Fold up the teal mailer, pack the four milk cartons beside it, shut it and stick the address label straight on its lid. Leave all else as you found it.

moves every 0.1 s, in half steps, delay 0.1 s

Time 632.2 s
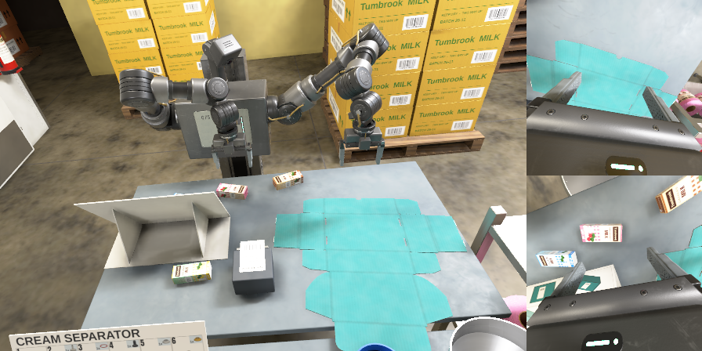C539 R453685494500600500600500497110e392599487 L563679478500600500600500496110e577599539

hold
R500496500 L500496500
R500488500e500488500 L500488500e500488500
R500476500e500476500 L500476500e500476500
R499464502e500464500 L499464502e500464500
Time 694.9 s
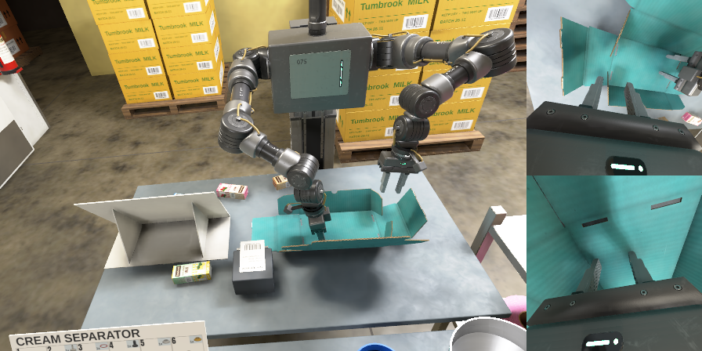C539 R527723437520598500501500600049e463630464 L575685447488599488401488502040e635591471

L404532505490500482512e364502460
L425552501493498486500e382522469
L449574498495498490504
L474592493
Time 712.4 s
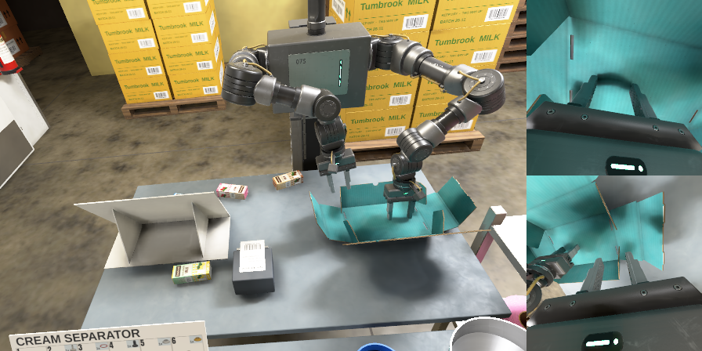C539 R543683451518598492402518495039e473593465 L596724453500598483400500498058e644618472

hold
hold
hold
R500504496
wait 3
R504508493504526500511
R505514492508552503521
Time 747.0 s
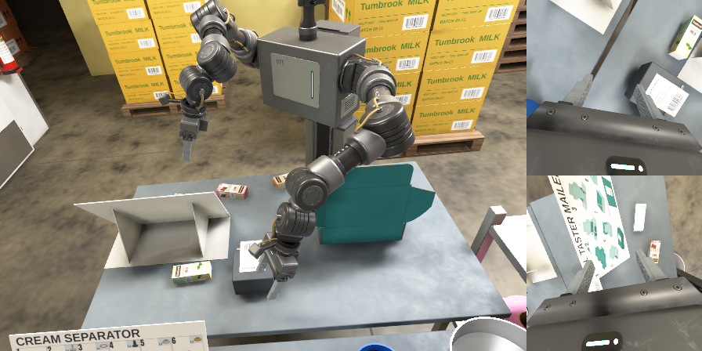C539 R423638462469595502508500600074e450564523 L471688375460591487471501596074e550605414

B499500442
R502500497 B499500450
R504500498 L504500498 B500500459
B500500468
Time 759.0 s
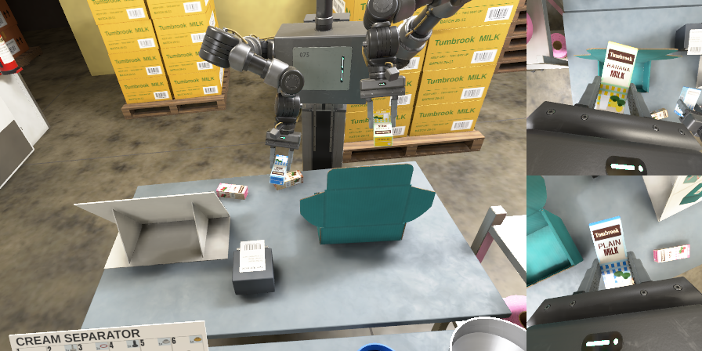C539 R496677473484594471402489519046e456580500 L569627449504593465403511519046e622548496

B498500550
R511494505 L513496506 B498500556
B498500550
B498500537
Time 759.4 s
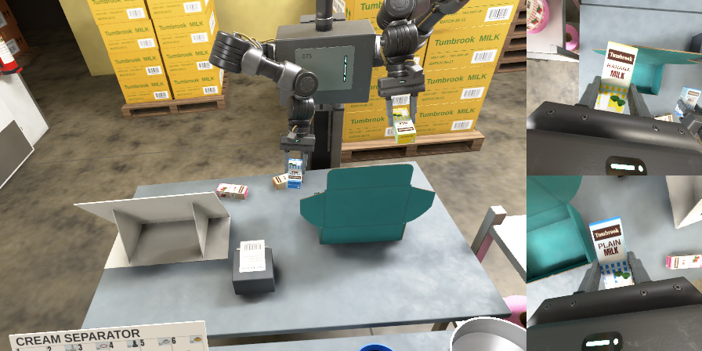C539 R513677468488594470401489506046e472580488 L589627454508593465401511506046e636548510

B499500517
L487498499
R493498500 L490498501
R499498502
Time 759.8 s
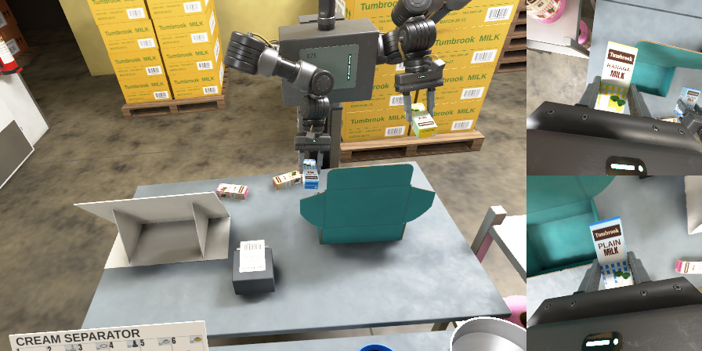C539 R518677467489595469401489501046e475580486 L594627457510593466401511501046e638548512

hold
hold
hold
hold
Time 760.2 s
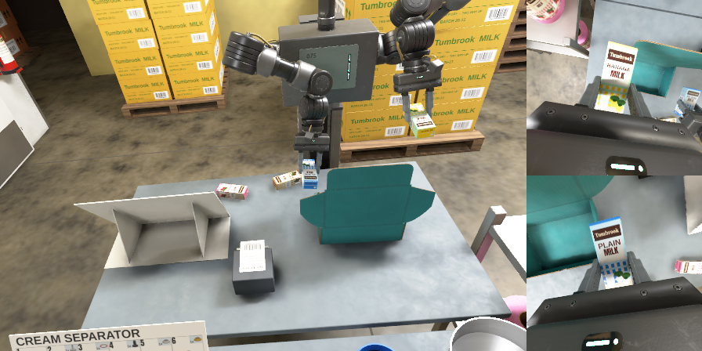C539 R518677467489594469401489501046e475580486 L594627457510593466401511501046e638548512

hold
hold
hold
R524518482
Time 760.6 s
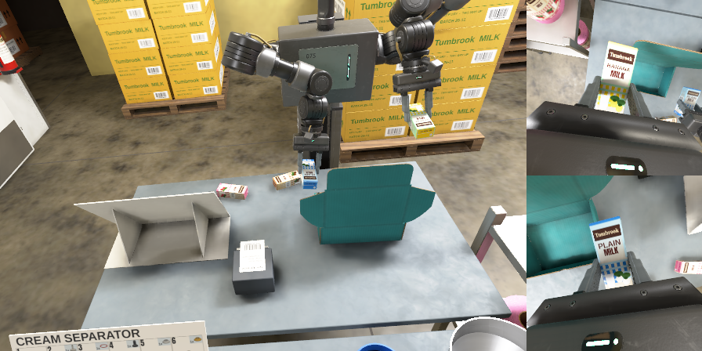C539 R518677467489595469401489501046e475580486 L594627457510593466401511501046e638548512

R545540460
R557550449
R557550449
R555552452
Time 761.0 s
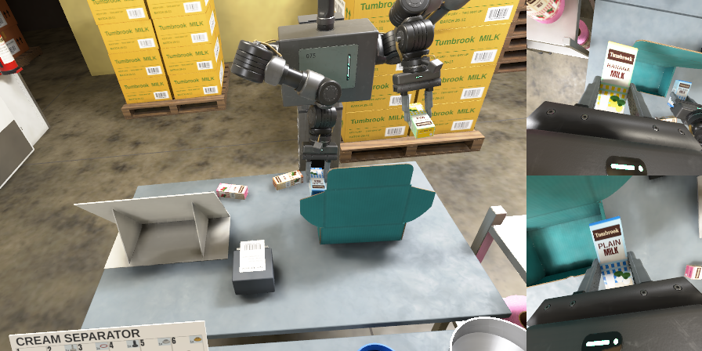C539 R527685459489595470401489501046e485589483 L594627457510593466401511501046e638548512

R547556457
R531566463
R517576470
R505570482e520552494
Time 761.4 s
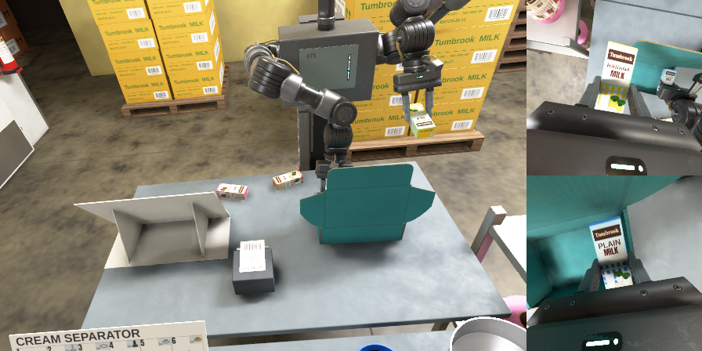C539 R536699450489595469401489501046e494602481 L594627457510593466401511501046e638548512

R501560491e512544496
R499550497e507538497
R499548502
R500546500e499546497
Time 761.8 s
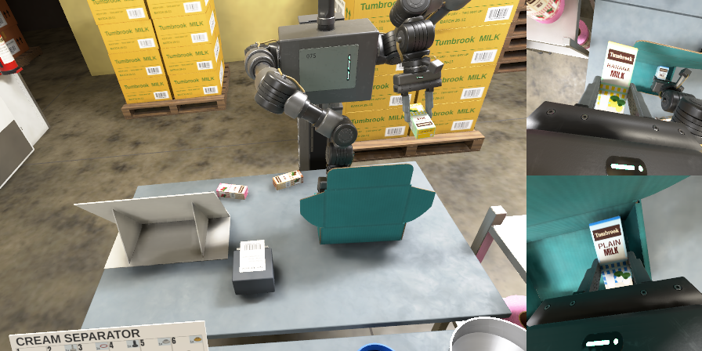C539 R536712448489595469401489501046e496611480 L594627457510593466401511501046e638549512

R500544500500500500510e495550497
R499530502500500500506e494534498
hold
hold
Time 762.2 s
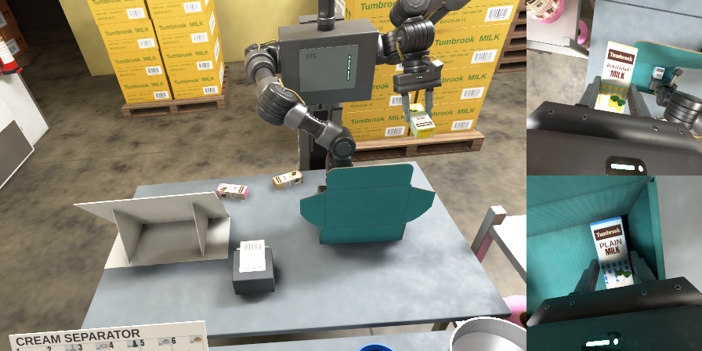C539 R536720448489595469401489501053e495618480 L594627457510593466401511501046e638548512

hold
hold
hold
hold
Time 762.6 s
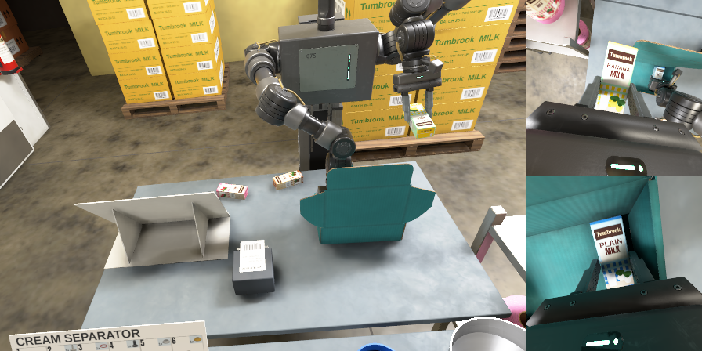C539 R536719448489595469401489501052e495618480 L594627457510593466401511501046e638548512

hold
R500500500
R501500498
hold
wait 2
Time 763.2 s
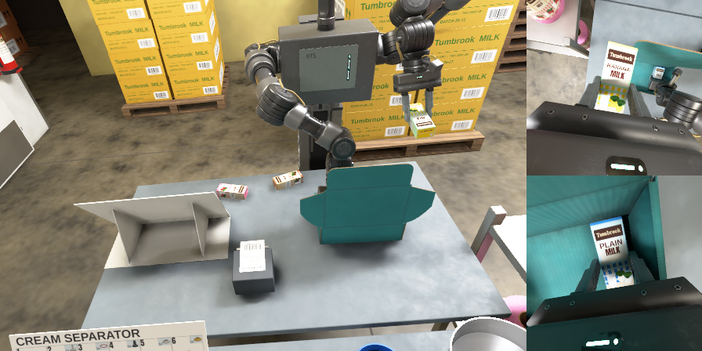C539 R536720448489595469401489501052e495618480 L594627457510593466401511501046e638548512

R501468503 L488544500
R500432507 L475592498
R499408509 L469614497
R492402516502498501503 L469612497e469554442
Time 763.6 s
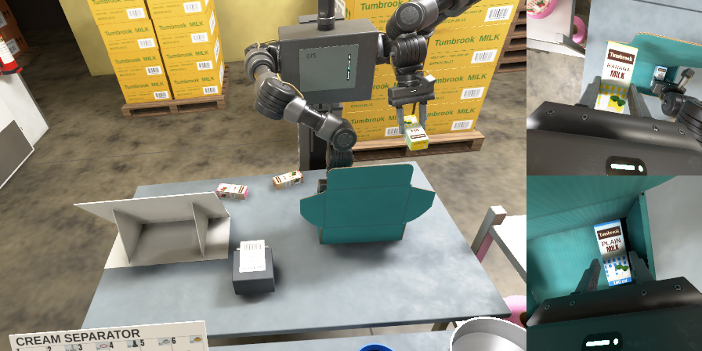C539 R536705449489594469401489501052e493609480 L589646456510593466401511501046e635556504

R467416529501486498500 L471610498e465556444
R438436541501476498507 L469610499e462562444
R410470547501466498500 L468610498e460568448
R400496547502462497503 L469610497e458572451
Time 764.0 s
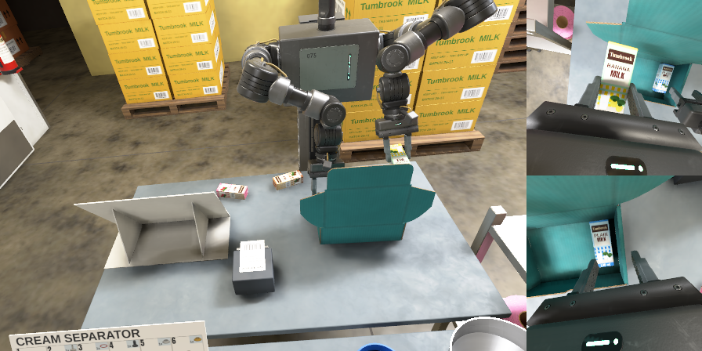C539 R525694457495595468402490485059e476597481 L584667456510593466401511501046e627569492

R395506548502458497500 L470612495e457580453
R396506550502458497504 L473604497e460576459
R397506552502458497500 L483564501
R397504552502460497503 L494522501
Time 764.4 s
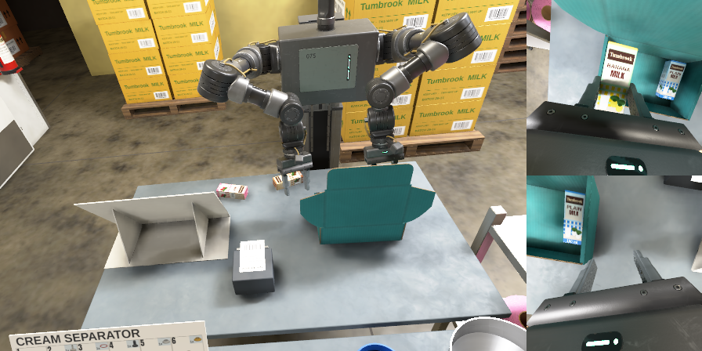C539 R503695467507595469411493456066e445598488 L579687455510594466401511501046e618584484

R394504553504460498500e355518577
R397504552504458498503e361518593
R398504551502458497500e367524609 L502496501
R399506549502458497503e377530620
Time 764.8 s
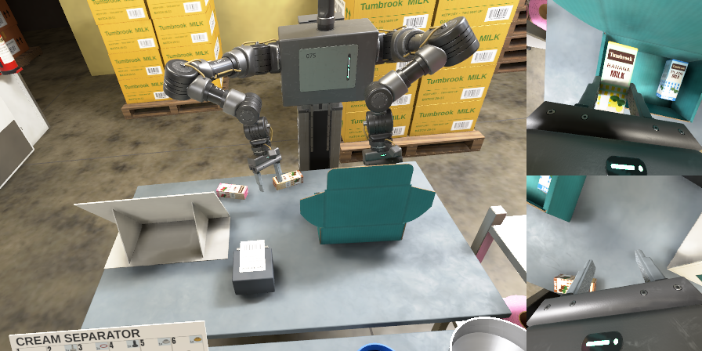C539 R478696479519595476430496428075e415602507 L579687455510593466401511501046e619584484

R396506550502458497500e393528628
R394506550503458499500e408530631
R396504550503458499500e428538625
R396504550503458499500
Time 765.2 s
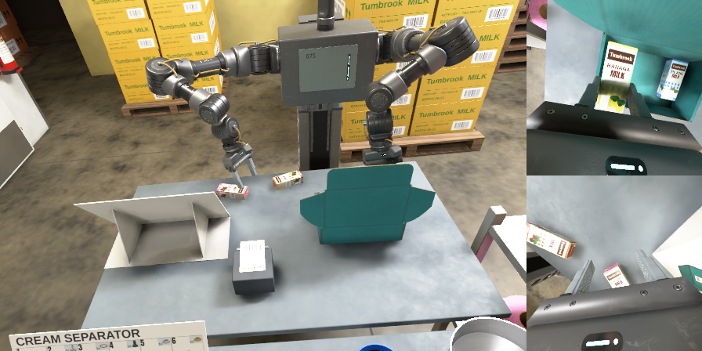C539 R456697490527595485455498411075e395609535 L579687455510593466401511501046e619584484

R403506547503460499500
R416504541503464499500
R442502527503476499500
R467502517502486501500
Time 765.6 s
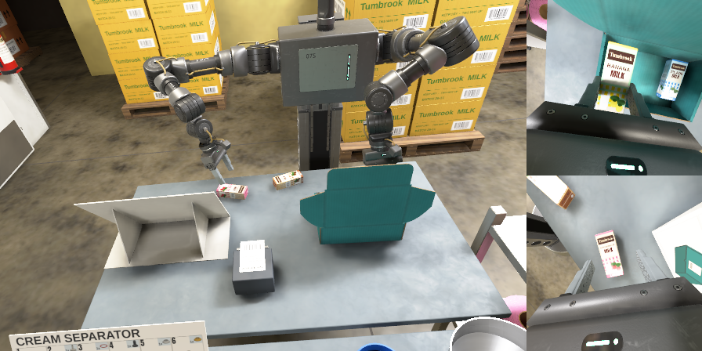C539 R440698497531595492476500403075e389614552 L579687455510593466401511501046e619584484

R486502507
R497500501
hold
hold
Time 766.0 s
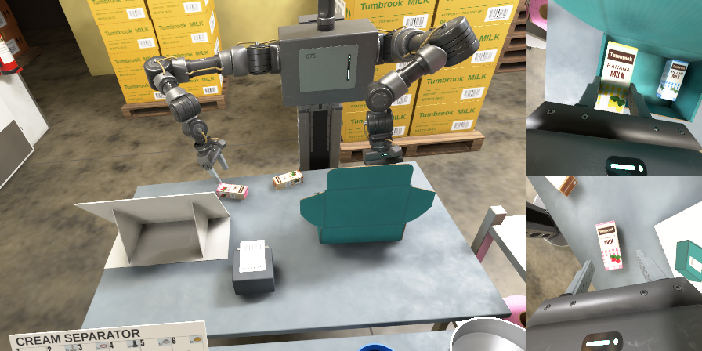C539 R439698498530595493477500403075e388614553 L579687455510593466401511501046e619584484

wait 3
L503500499
hold
L501498498
hold
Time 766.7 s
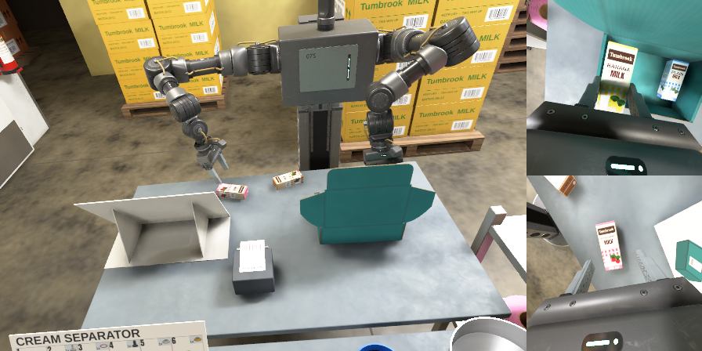C539 R439698498530595493477500403075e388614553 L579687455510593466401511501046e619584484

L500498500
L503516492
L504546476
L505570467e507574478
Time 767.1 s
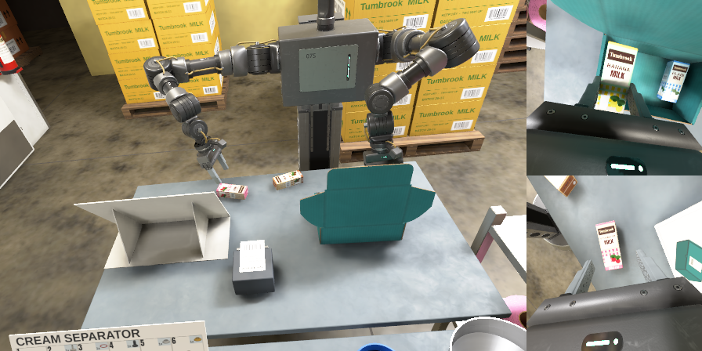C539 R439698498530595493477500403075e388614553 L579692452510593466401511501046e619588482

L503580469e507586478
L503574481e498572484
L501562491e492552490
L498548499e497546493
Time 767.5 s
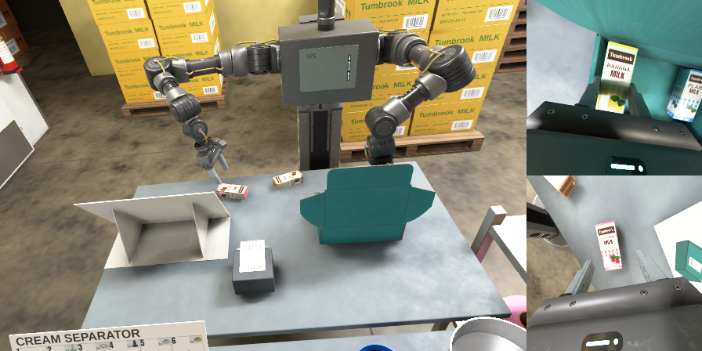C539 R439698498530595493477500403075e388614553 L580709447510593466401511501046e619603479

L500544500e506554494
L500546500e505552496
L501548498e499544497
L500536500500500500510e497532498
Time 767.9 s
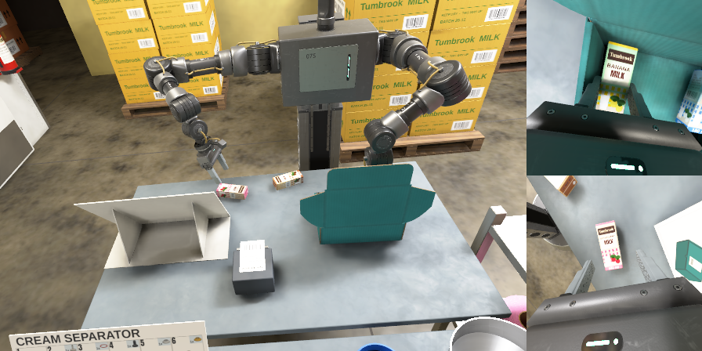C539 R439698498530595493477500403075e388614553 L580718447510594466401511501046e619614478

L499516502500500500506
hold
hold
hold
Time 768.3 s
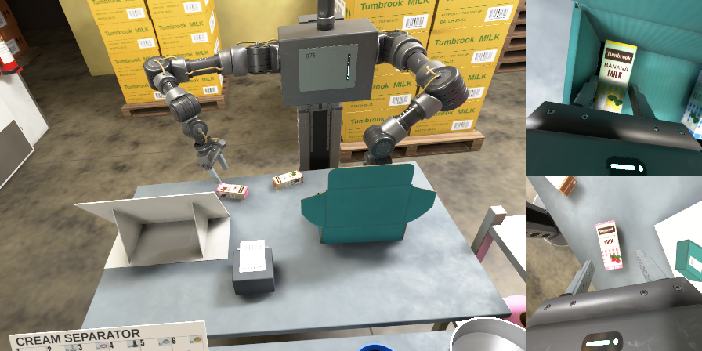C539 R439698498530595493477500403075e388614553 L580720447510594466401511501052e619616478

hold
L500498500
hold
hold
hold
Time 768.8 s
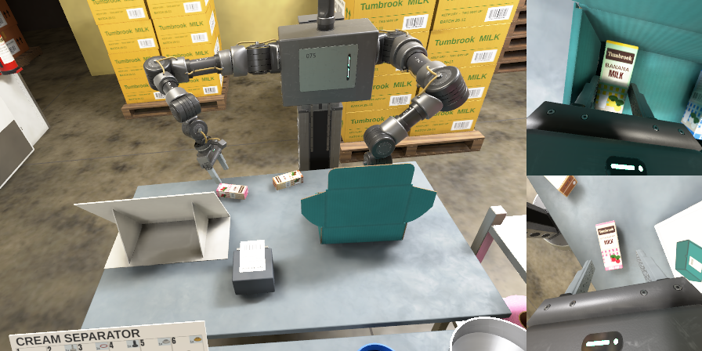C539 R439698498530595493477500403075e388614553 L580720447510594466401511501052e619616478

hold
L501466503
L500428507
L499400513
L492394523500504500504e507414512
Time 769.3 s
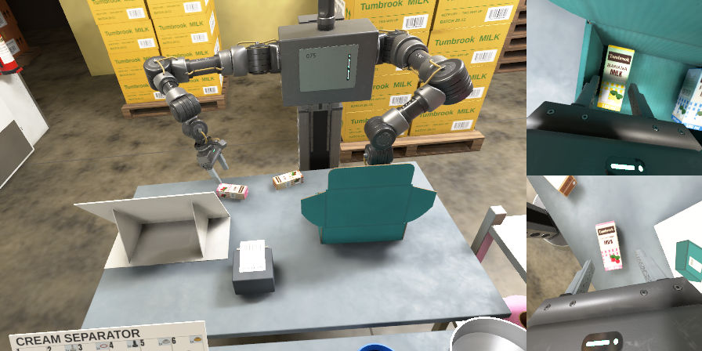C539 R439698498530595493477500403075e388614553 L579704449510593466401511501052e621606479

L464418544499518502500
L433448564498532503509
L412480577498542503500
L402498582500546504504
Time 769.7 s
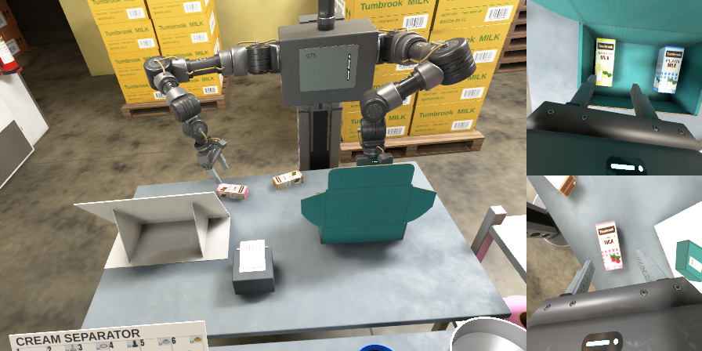C539 R439698498530595493477500403075e388614553 L565694463499593463404509525065e617596480

L399508582500548504500
L400508581500548504505
L399506582501546506500e430510502
L398506584500548507504e430510505
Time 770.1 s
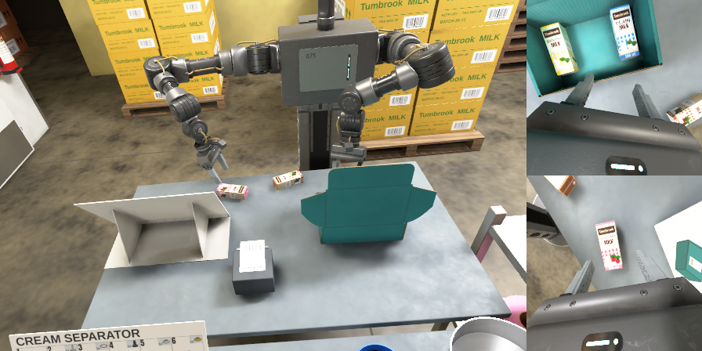C539 R439698498530595493477500403075e388614553 L546696478485593465416506553070e602598480

L398506584500548507500
L401508583501546506500
L401508583501548506500
L399506582501548506500
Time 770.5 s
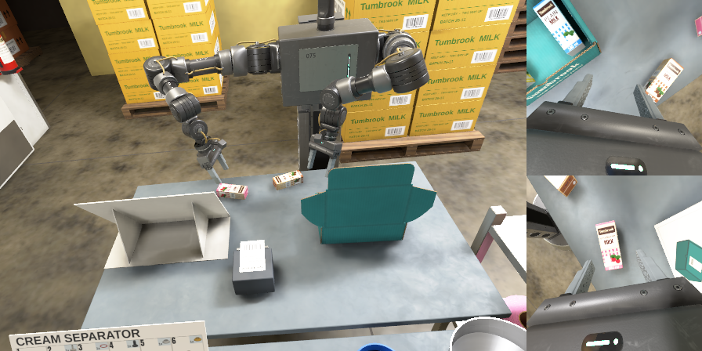C539 R439698498530595493477500403075e388614553 L524697496470592474439503580074e586603482

L410504573501542506500
L421504566503538507500e452518514
L446504546502528504500e466512512
L469502525501516503500
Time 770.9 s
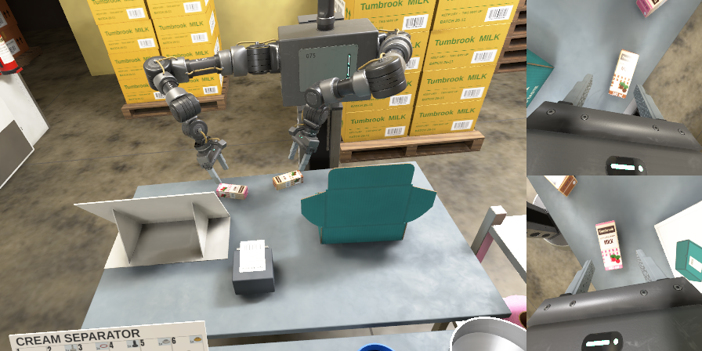C539 R439698498530595493477500403075e388614553 L508698510461591484463501593074e575606485

hold
L498500503
hold
hold
R511536509500502500497 L499536502500502500497
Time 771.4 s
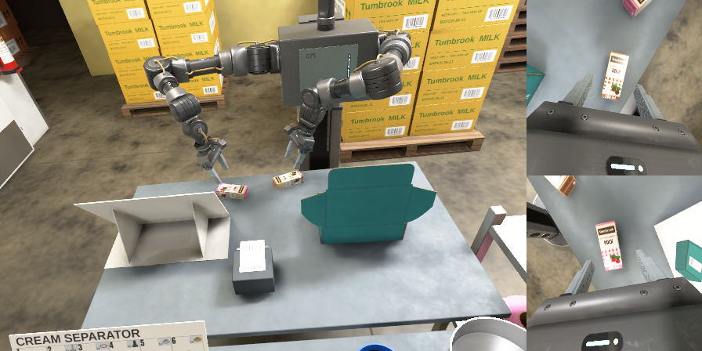C539 R439698498530595493477500403075e388614553 L506699511460591485466500594074e575607485

R521570516500504500496 L495572504500504500500e500578496
R521578511500504500500 L492580502500502500496e503594495
R517566504500504500496 L491566496e511590498
R513562501 L491560496500500500496e511578502
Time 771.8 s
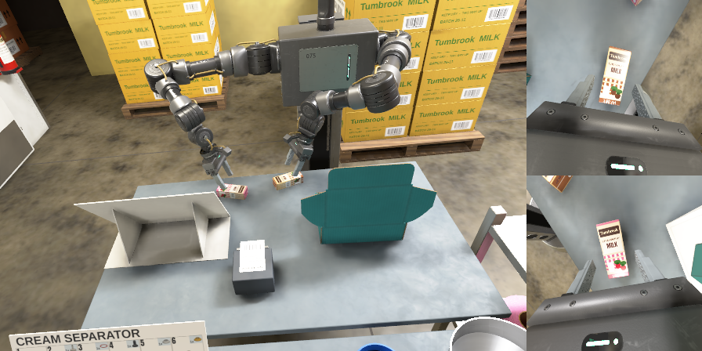C539 R443711500530595492475500403067e390617548 L504712512460591486467500594068e575624485

R513556501500500500497e507524474 L489554498e508570505
R508534498 L494534498e507544504
hold
R500500500
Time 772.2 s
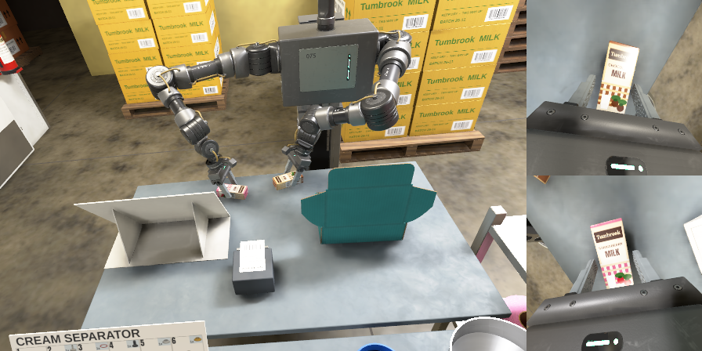C539 R445721500530595492475500403064e391620544 L503721511460591486467500595064e576634486

R501500503500500500496 L502498501500500500496
hold
R500498500500500500496 L500500500500500500496
hold
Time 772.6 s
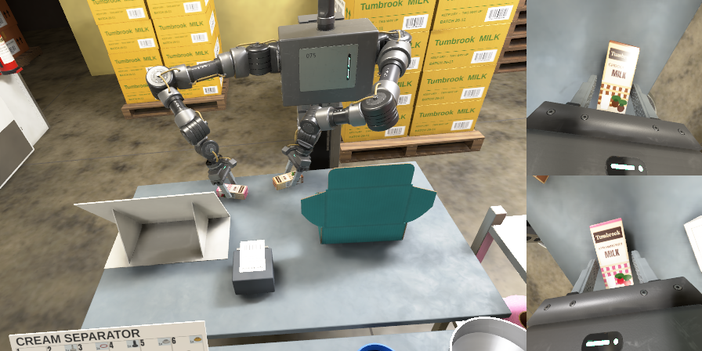C539 R445721500530595492475500403056e391620544 L503721511460591486467500595056e576634486

R500498500500500500496 L500500500500500500496
hold
R500500500500500500496 L500500500500500500496
hold
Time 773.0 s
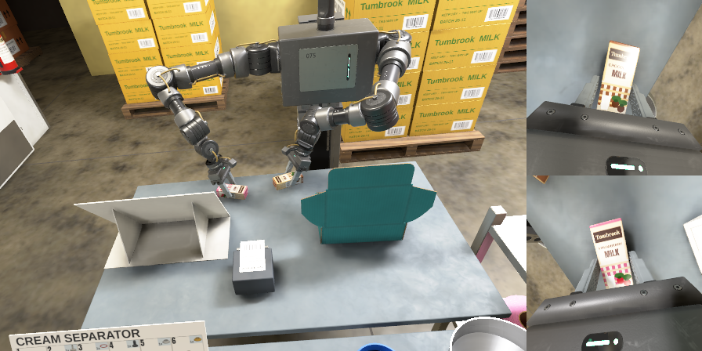C539 R445721500530595492475500403048e391620545 L503721511460591486467500595048e576634486

R500500500500500500496 L500500500500500500496
hold
L500500500499500502496
R502500501500500500496
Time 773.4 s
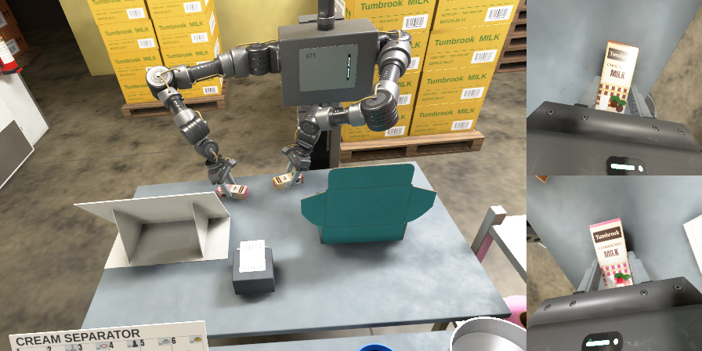C539 R445721500530595492475500403046e391620545 L503721511460591486467500595047e576634486

L500500500500500500500
hold
hold
R501452498 L503448499
R507408497500502500500 L508398495500498500500
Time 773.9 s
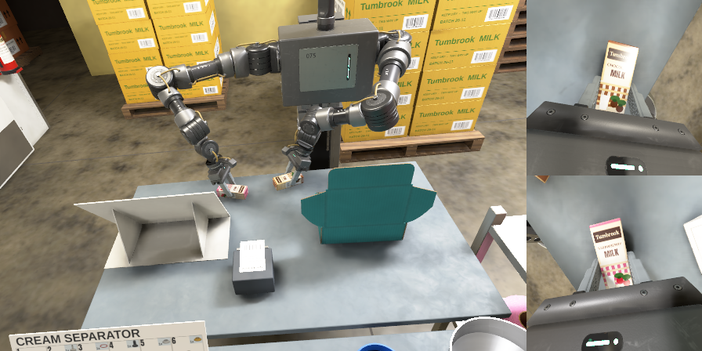C539 R445717500530595493475500403045e390619546 L503717511460591486467500595047e576631485

R532400487499512502500 L533386483500488500500
R563418476500522500500 L563402469501478498500
R588448464500528500500 L587426454501470498500
R603470455500534500500e542474399 L600442441501464498500e574432481
